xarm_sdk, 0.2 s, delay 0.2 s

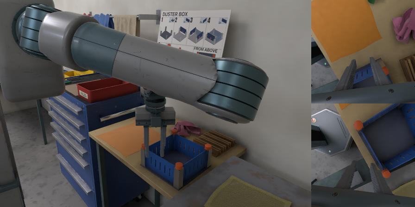R 358 -282 981, -1 0 -100, 87 -50 -1, 41. L 507 -74 987, 0 1 -100, 99 -17 0, 40. Base. Camera -33 -846 1428, 53 77 -36, 82 -57 1
right.set_servo_cartesian([357.8, -282.4, 981.3, -179.6, 0.0, 60.2])
right.set_gripper_position(273)
left.set_servo_cartesian([506.5, -73.9, 986.7, -179.9, -0.4, 80.4])
left.set_gripper_position(265)
base.move(0.0, 0.0, 0.0)

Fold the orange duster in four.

right.set_servo_cartesian([352.0, -277.3, 985.1, -180.0, 0.0, 60.3])
left.set_servo_cartesian([501.2, -68.5, 990.2, -180.2, -0.2, 80.4])
base.move(-0.9, 0.7, 0.0)
